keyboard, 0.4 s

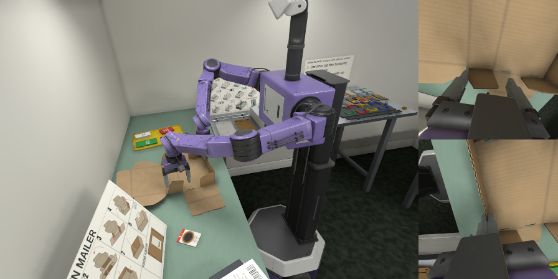R -71 694 991, -1 100 0, -96 -1 -29, 3. L -191 685 797, -1 100 0, 96 1 29, 86. Base. Camera 1555, -4 51 86, 100 7 0

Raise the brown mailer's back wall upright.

R> x3 L> d36 r10 w11 x2
